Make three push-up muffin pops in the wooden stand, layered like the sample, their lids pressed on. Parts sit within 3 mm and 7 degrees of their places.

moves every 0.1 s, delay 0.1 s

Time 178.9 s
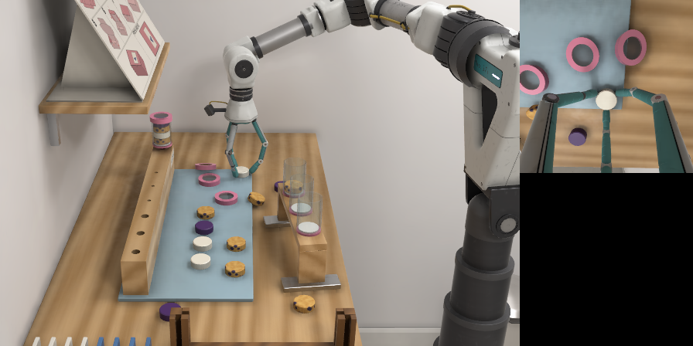C525 R489708693500600500547500588041t500474699i524514699m477514699e568601718

Rt500502499
hold
Ri498499499
Rt500501500
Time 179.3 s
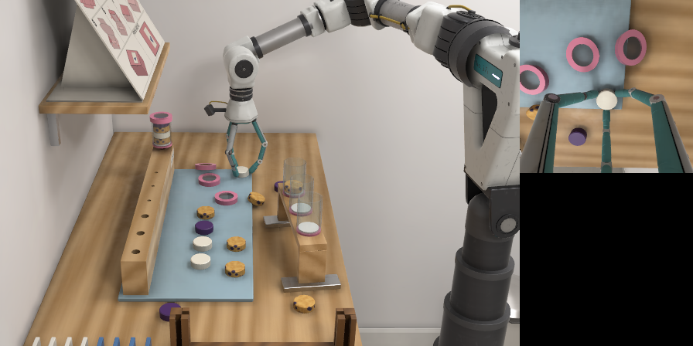C525 R489708693500600500547500588038t500476699i522513700m478513699e568601718

hold
hold
R502492498
R503484496
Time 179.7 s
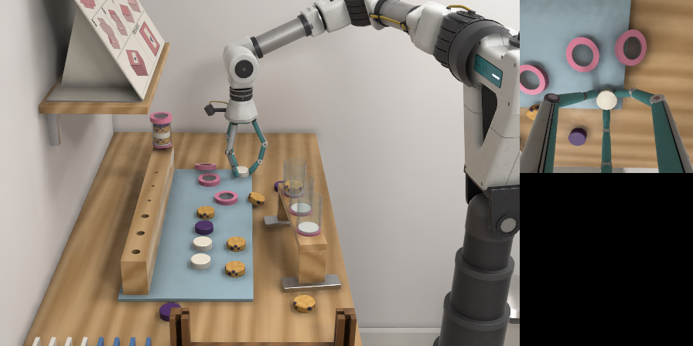C525 R489708693500600500547500588038t500475699i522513699m478513699e568601718

R507471487
R512462476
R518457463
R521455455
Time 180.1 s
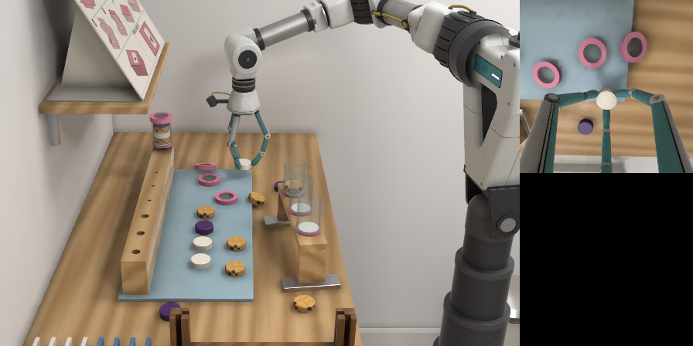C525 R491699689500600500547500588038t500475699i522513699m478513699e571600719

R524457449
R525459447
R526461446e498489498
R526462445
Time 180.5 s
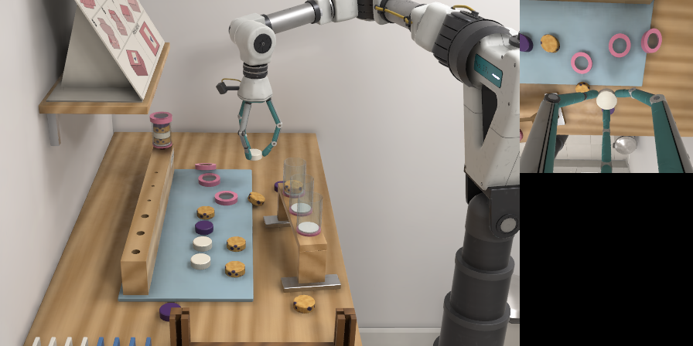C525 R498685672499600500547500588037t500475699i522513699m478513699e573598720

R526463444i499499500
R527465443
R527466443m501498499
R528467443
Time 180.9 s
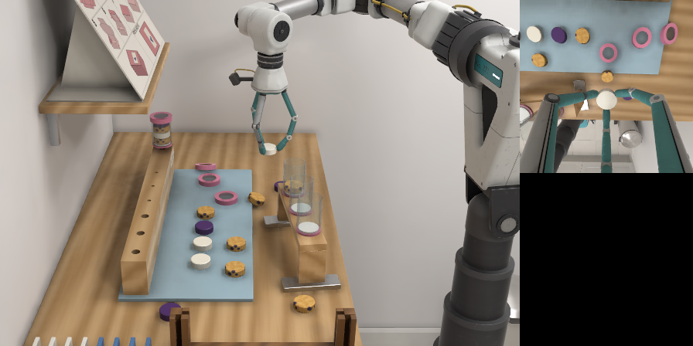C525 R506675656499600501547500588037t500475699i522513699m478513699e569593718

R528469442
R528472441m502499500e473478481
R527477442
R525483446
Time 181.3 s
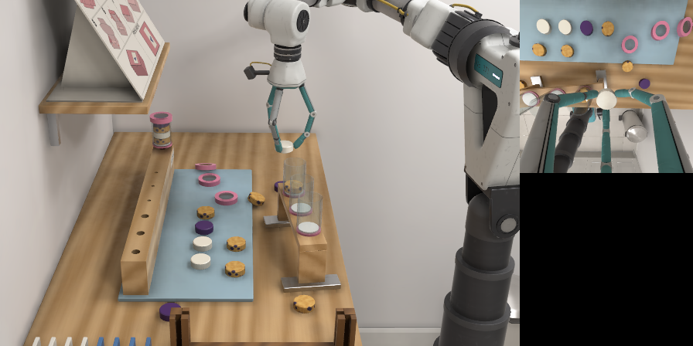C525 R515664637500600501547500588037t500475699i522513699m478512699e560587712

R520493459
R514501474
R508504487
R504503495
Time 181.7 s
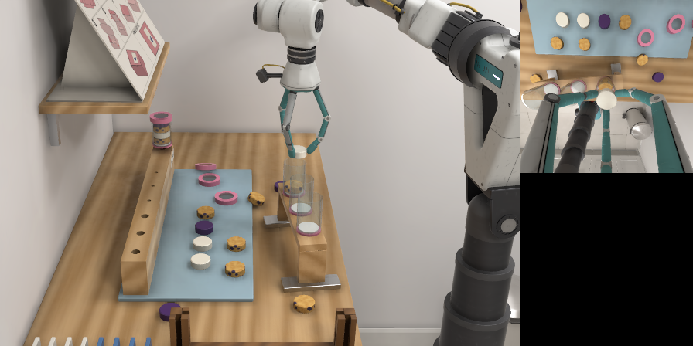C525 R522661621500600501547499588037t500475699i522513699m478512699e550581704

hold
hold
hold
R498502500
R496505500
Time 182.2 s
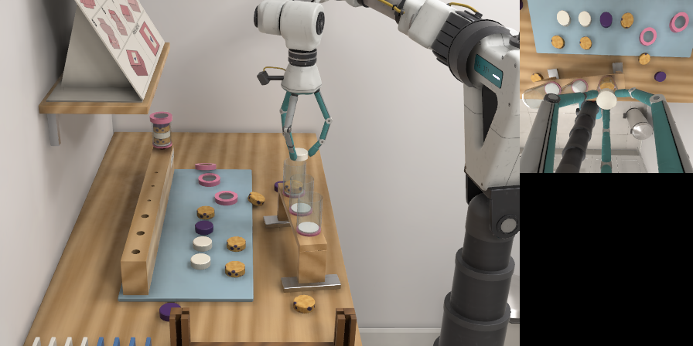C525 R522662621500600500547500588037t500475699i522513699m478512699e550582704

R495509500i499499499
R497510500t500501500
Rt500501500i499500500m501500500
R501503499t500499500i500500501m499500500
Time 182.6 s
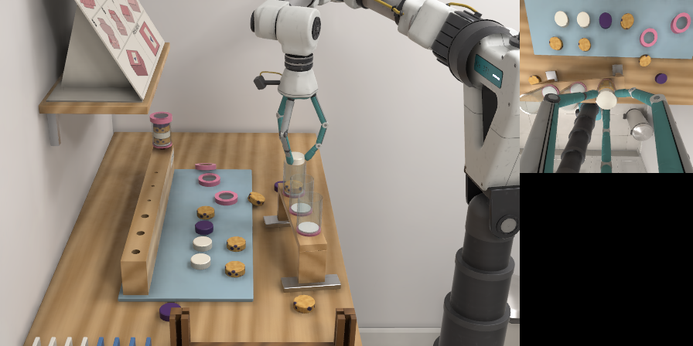C525 R520665621500600500547500588037t500475699i522512699m478512699e549583704

Ri501501501m499501500
Rt500497500i502501500m498501500
Rt500496500i503502500m497502500
Rt500495500i504502500m496502500
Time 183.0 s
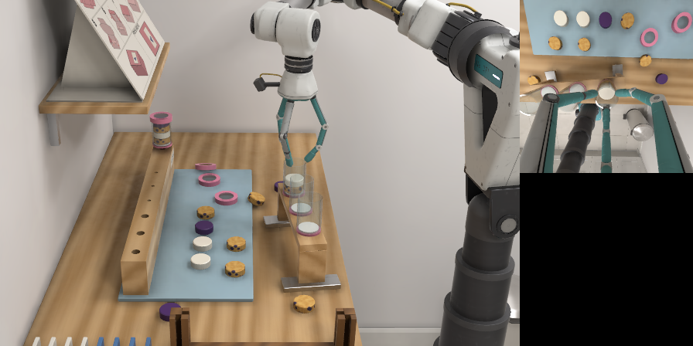C525 R520666621500600500547500588041t500473699i524513700m477513700e549583704

hold
Rm498501500
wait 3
R501492499500499501500t500497500i503502500m497502500
R499487502500497501500
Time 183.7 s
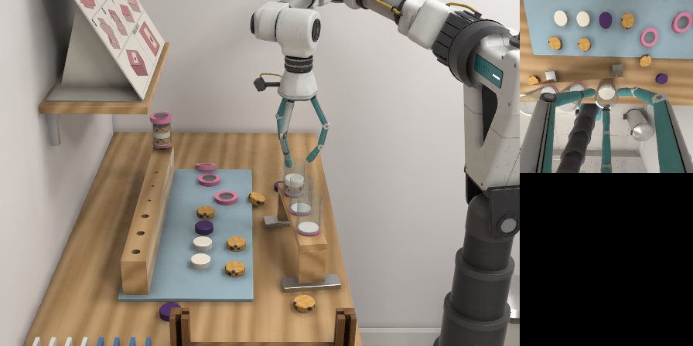C525 R520666621500600500547500588049t500469699i527515700m473515700e549583704

R493484514501492503500t500497500
R486488529503487504500
R479500542504480507500e531511524
R475513549505474509500e536516527
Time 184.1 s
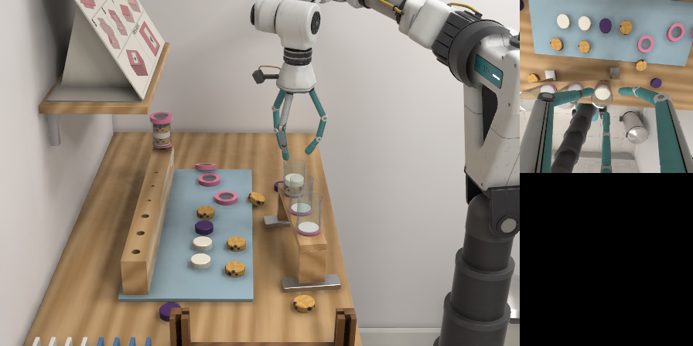C525 R518662625497600501540500592056t500466699i530517700m470517700e552583706

R475527549506470510500
R476536546506468511500
R479545541506466511500
R482550537506466511500
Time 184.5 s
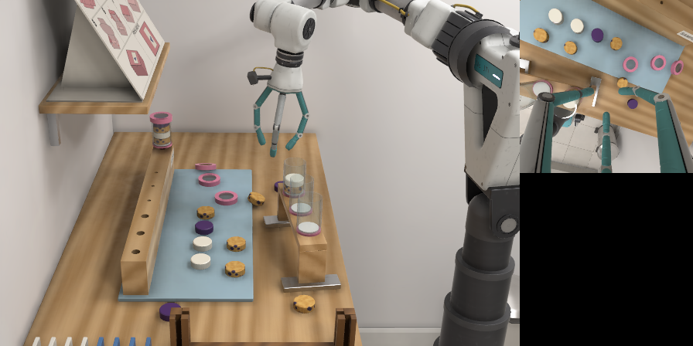C525 R508669641486599504509497600056t500465699i530517700m470517700e563589714

R486556531507467511500
R489559525506468511500
R493559518505472510500
R496556512504476509500
